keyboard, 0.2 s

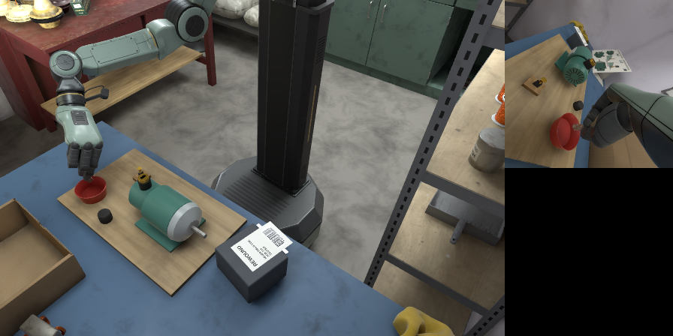R -423 676 677, -25 91 -34, 63 -12 -77, 0, tips 19 44 148, 22 65 150, 8 53 81, -13 50 72. Base. Camera 771, 0 70 72, 100 0 0

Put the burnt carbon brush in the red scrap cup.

> d1 f2 middle 0 1 1
